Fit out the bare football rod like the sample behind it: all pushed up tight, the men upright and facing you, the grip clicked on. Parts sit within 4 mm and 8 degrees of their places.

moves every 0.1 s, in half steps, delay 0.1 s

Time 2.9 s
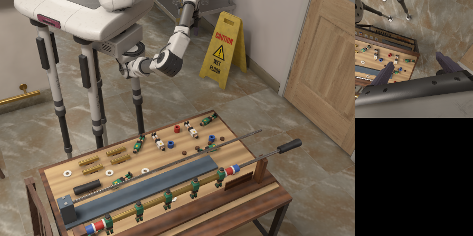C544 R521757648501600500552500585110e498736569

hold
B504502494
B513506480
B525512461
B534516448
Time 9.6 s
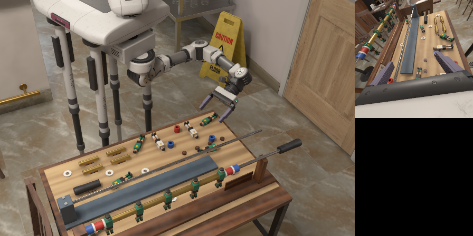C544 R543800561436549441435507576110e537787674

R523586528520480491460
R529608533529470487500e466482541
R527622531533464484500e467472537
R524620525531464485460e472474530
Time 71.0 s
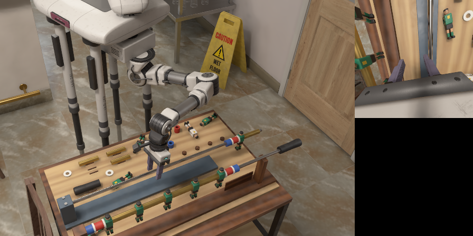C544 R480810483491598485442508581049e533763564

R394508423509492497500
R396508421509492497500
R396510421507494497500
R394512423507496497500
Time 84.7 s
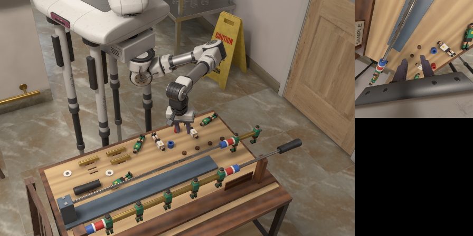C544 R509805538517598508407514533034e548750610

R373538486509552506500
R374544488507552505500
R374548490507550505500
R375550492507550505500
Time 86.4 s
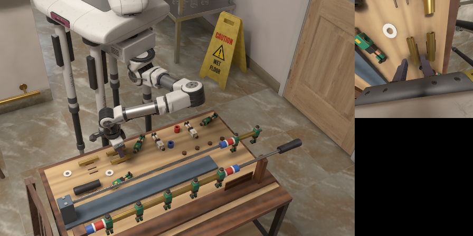C544 R447835536516598507454501589034e523762554

R500544500500502500500
R500552500
R500544500500502500466
R500528500
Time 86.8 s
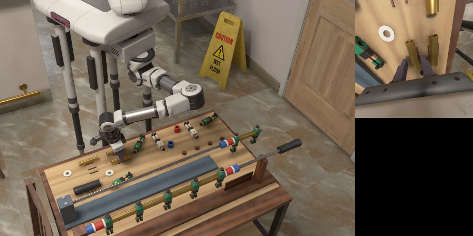C544 R447844536517598508455501589034e523767552

R500512500
hold
hold
hold
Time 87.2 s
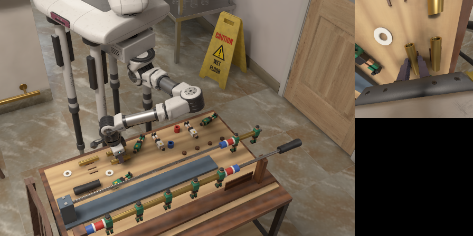C544 R447846536516598507455501589021e523768552

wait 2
R500476500
R504450503
R516426511
R535420522
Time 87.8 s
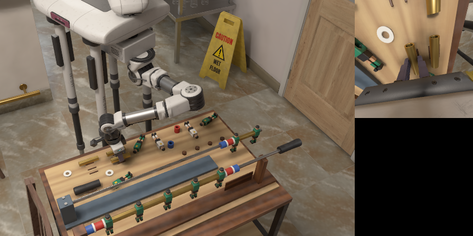C544 R447840536516598507455501589021e524763555

R569426536
R597440549
R616456555
R622466556e584506645
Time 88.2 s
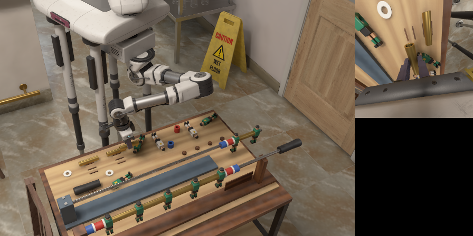C544 R462826544516598507455501589021e539757575

R625476552502498500500
R628482549
R630486547502500502500
R630486545504500503500e523510671
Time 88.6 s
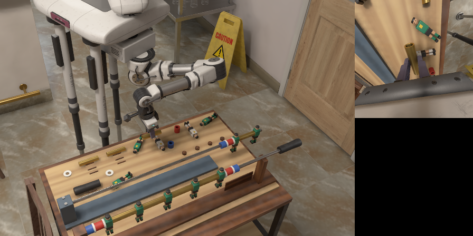C544 R487821554515599508454500589021e552762608

R633488542504500503500e502498663
R634490538504500503500e491506643
R634492536502500502500e479496630
R634494536502500502500e470486611
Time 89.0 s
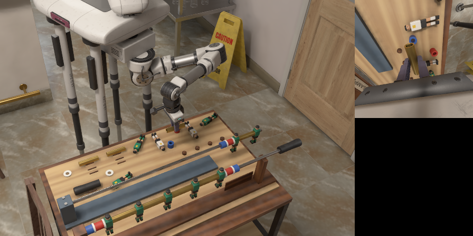C544 R513818563512599510454496589021e551762638

R634494534502500502500
R635496532
R637498528
R638498526
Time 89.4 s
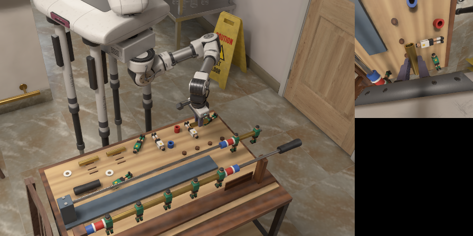C544 R540817570510599511454495589021e546764654

R638498524e486484520
R638498522e488472508
R641498521499500496500
R641500517
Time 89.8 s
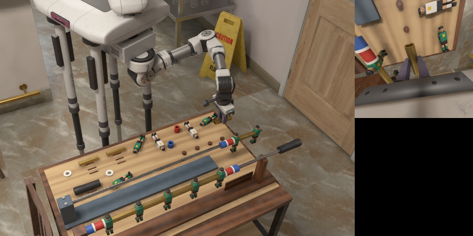C544 R568817575510599512454494589021e544762657

R642502513499498494500
R640504510499498494500
R641504506497500493500
R640506502497500493500
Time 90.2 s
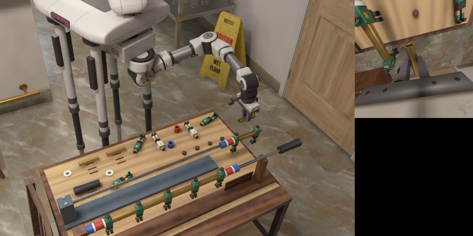C544 R596816578512599510453497588021e548764651

R627510494
R608516488499500496500
R569518478
R530520471501500496500
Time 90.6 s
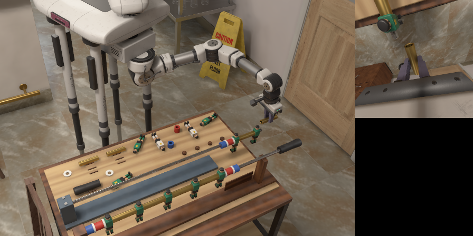C544 R620818577515599509453499588021e552768639

R492520466
R470518472
R474512483
R489504494
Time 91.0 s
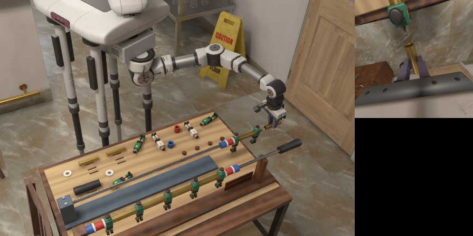C544 R618822571516598509453499588021e553769637

hold
hold
R498500498
R495500495
R491500494500502500500
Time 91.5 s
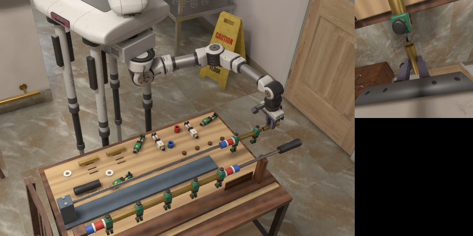C544 R618822571516598509453499588021e553769637

R489500494
R491500494
R491500494
R491500494
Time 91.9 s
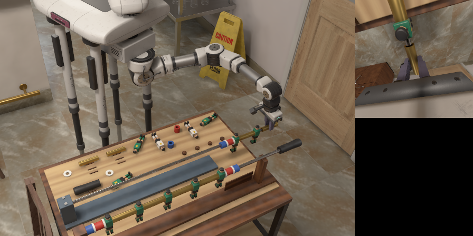C544 R616822570516598509454499589021e553769637

R490500496
R492500497500500502500
hold
hold
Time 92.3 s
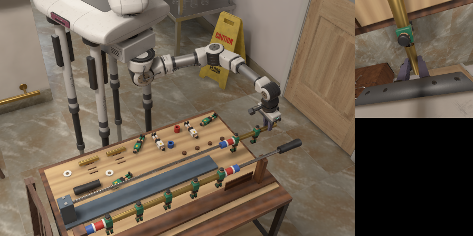C544 R614822569516598509454499589021e553769638

hold
R474500485
R446498470
R422498458
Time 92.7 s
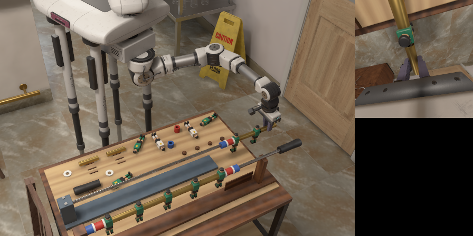C544 R611822567515598509454499589021e552768638

R415498455
R422500458
R442500470500500500515
R467500482
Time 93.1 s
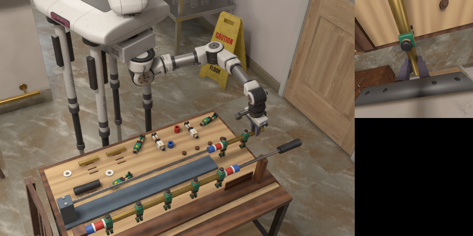C544 R595822559516598509454499589021e552766638

hold
R496498497
hold
R500500500
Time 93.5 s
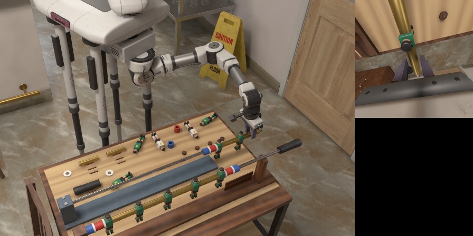C544 R592822557516598509454499589036e552766637

hold
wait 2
R498476500
R496452497500500500503
R485432493
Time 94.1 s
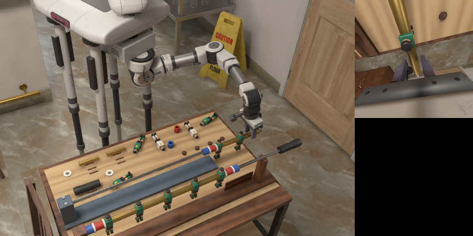C544 R592819557516598509454499589036e552764637

R466430488e492470497
R431442476e495476493
R400464466500498500500e495478491
R381484459500494500500
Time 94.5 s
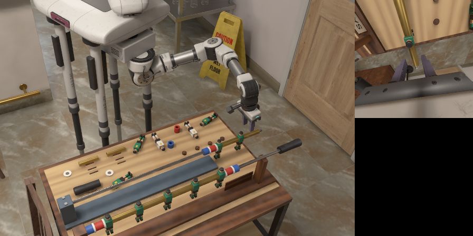C544 R582807554516598509454500589039e550758636

R375498458500492500500
R372504455500492500500
R372508455500490502500
R372510455500490502500
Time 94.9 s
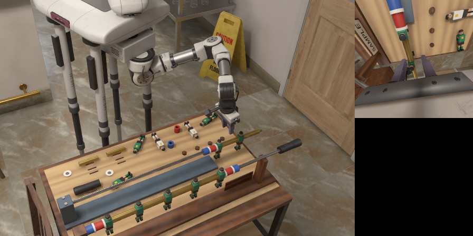C544 R557806545516598509449500586039e550755629

R372512455500490502500
R372514453500490500500
R372514453500490500500
R372514455500490500500
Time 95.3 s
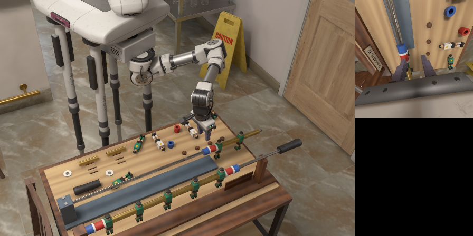C544 R531809536516598510443501582039e549751614

R374514456500490502500
R374514454500490502500
R374514454500490502500e476512392
R374516454500490500500e473528386
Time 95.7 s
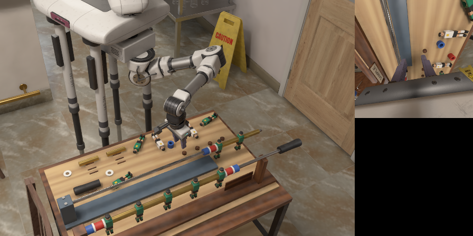C544 R505812527515598511437501578039e545750594

R374520454500492500500e461524386
R376522452498494500500e446510389
R376524452498496500500
R378532454500498502500
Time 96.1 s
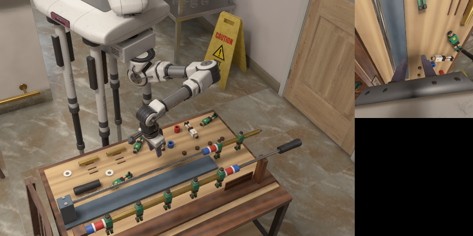C544 R480816517515598511433502575039e535753571

R382542455
R395556459
R416568467
R451568481
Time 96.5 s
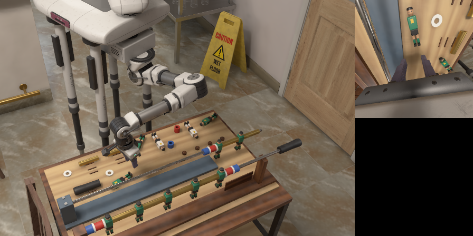C544 R457825509515598512433501574039e521758553

R479556492
R496532499
hold
hold
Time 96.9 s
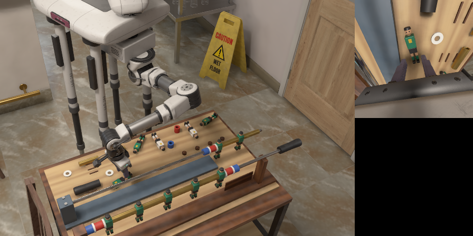C544 R453835507514598511433501574039e519762550

hold
R500524500
R500550500
R500560500
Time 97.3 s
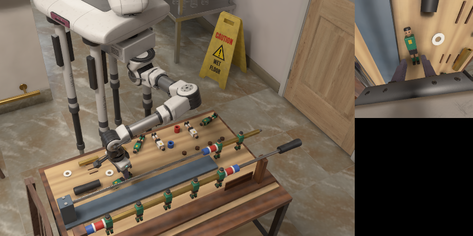C544 R453839507514598511433501574039e519765550

R500550500500498500462
R500532500
hold
hold
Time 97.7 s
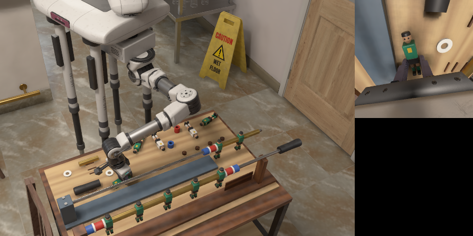C544 R453847507514598511432501574024e519768548

R500500500
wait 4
R500476500
R502448502
R510416510
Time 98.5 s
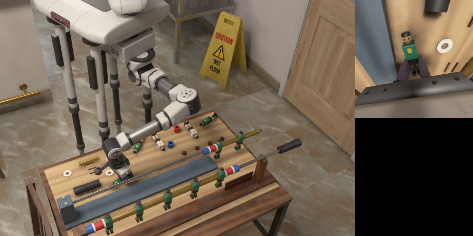C544 R453844507514598511432501574023e519766549

R524400525500498500500
R549402545500492500500
R572418565498484498500
R592444577498476498500
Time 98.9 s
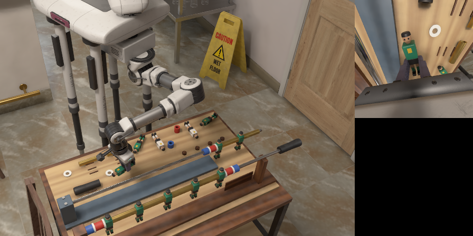C544 R460825514514598511430502571023e527755561

R603464583497468495500e582492612
R609480582497462495500e583518616
R614488581497460493500e572514624
R616494577496458487500e555494629
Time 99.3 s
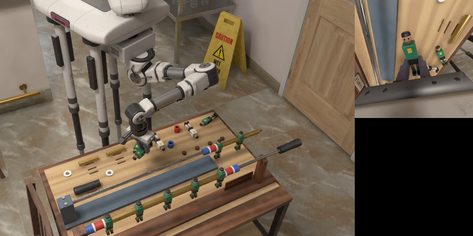C544 R480818530514598511416506554023e543755585

R619498576495458481500
R623502572492460474500
R626506571491462470500
R628506567485462467500
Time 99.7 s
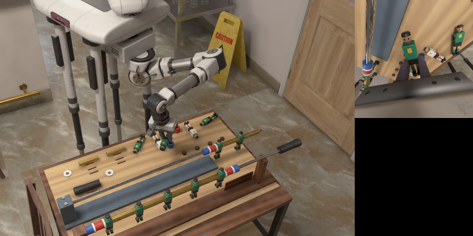C544 R505818545524596511406520528023e548750611

R629508563480462466500e499492622
R632510560473464467500e504532627
R630512557467466470500e499548636
R631512553458468474500e482552649
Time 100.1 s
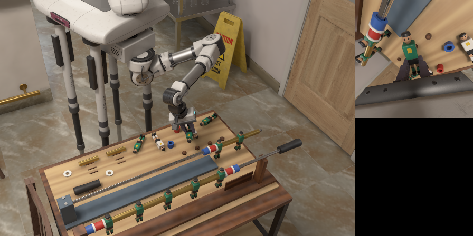C544 R530820558542590506410543499023e549754637

R629510549451470479500
R631512543442474484500
R631514539435480489500
R630514535430488492500
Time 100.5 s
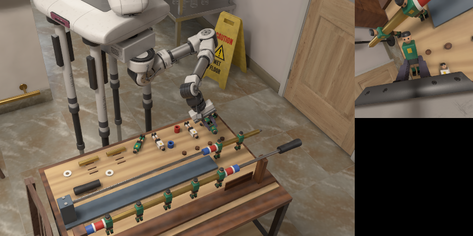C544 R556822567554583484419547465023e539769670

R631512531428498495500
R631512527428508495500
R630512525428516493500e404626571
R619510519432518492500e432590539
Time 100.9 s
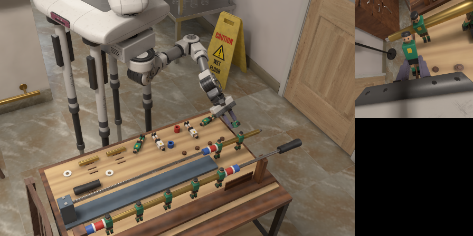C544 R582825573555565448419526447023e519796691

R605506514438518493500e465556514
R592506510448516495500
R586506509458510495500
R583508500468506494500
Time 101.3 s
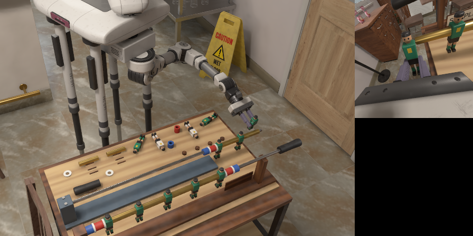C544 R602826576548537421413508451023e516804692

R581512492474506496500
R553516473480506497500
R518516456486504498500
R485510449492502499500
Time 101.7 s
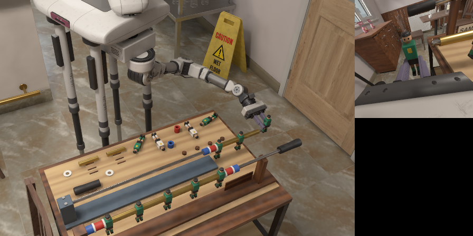C544 R615829572546522414411501454023e520823681

R469504454
R473502471
R484500487
hold
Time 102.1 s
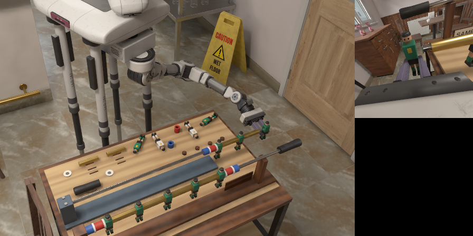C544 R611830565545520413411501454023e521822681

hold
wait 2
R496502497
R492502497
R491500494
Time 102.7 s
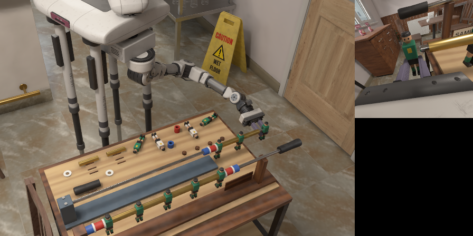C544 R610830564545520413411501454023e521821681

R491500494
R489500494
R489500494
R489498494
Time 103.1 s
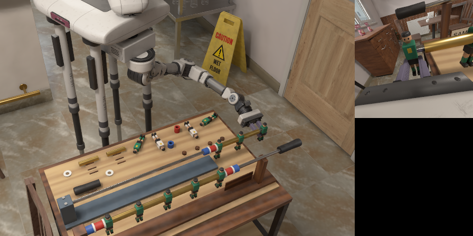C544 R608830563545520413411501454023e521819682

R491498494
hold
hold
hold
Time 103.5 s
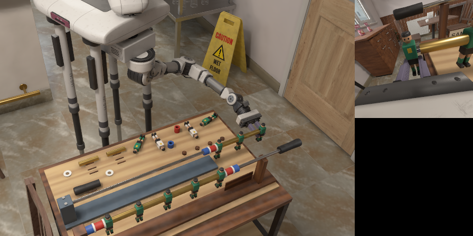C544 R607830563545520413411501454023e521818683

R483500491
R467500482e508458514
R461500479e502474511
R469500482502500500516e493508503
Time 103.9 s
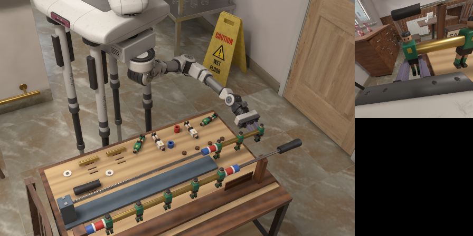C544 R602830561545519413411501454023e522813684

R480500488e490522498
Re494514499
hold
hold
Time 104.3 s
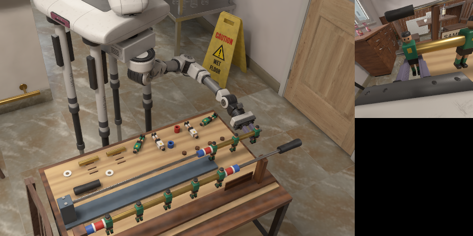C544 R599830559546520413411501454033e520816684

R500500500
hold
hold
hold
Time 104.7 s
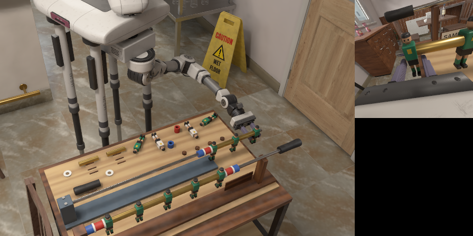C544 R599830559545520413411501454039e520816684

hold
R488496520
R476492543504500501495e475458538
R464490565519502507500e470418554
R457494572538506515500
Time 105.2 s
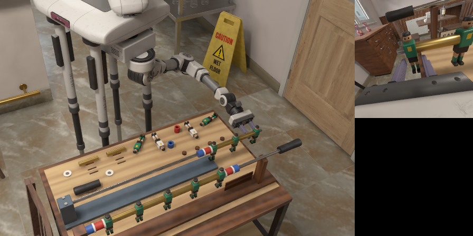C544 R596829564545522414411501454039e516808690

R456500565555512522500
R458506554564516527500
R457510539568518528500
R456512531570520527500
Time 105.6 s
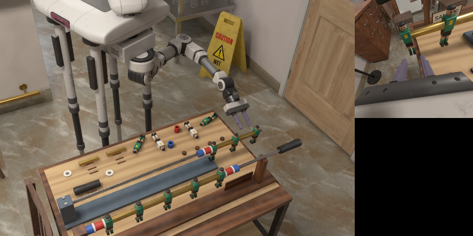C544 R587830577533559427408503462034e517781693

R452512518569524526500
R448512507567530524500
R446512495565536522500
R447510489562540519500
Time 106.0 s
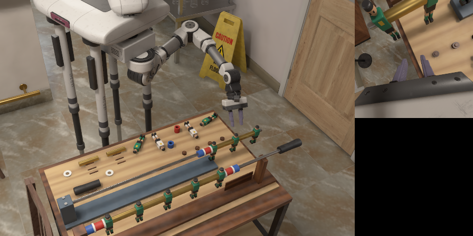C544 R578832581510591459402502480034e529761680

R448506483556546516500e566468402
R449504481551554513500e563496407
R448504475545560508500e554496410
R448502473538564501500e541490414
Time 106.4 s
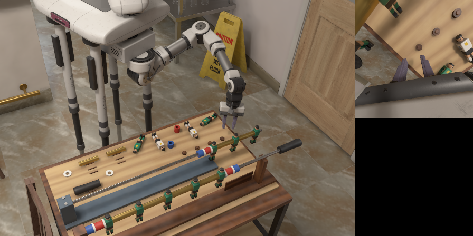C544 R567833578493600496401493514034e541757661

R448500471532568493500e534506431
R448498471524570488500e526506442
R451500469518568481500e519498451
R453498469515568474500e516502454
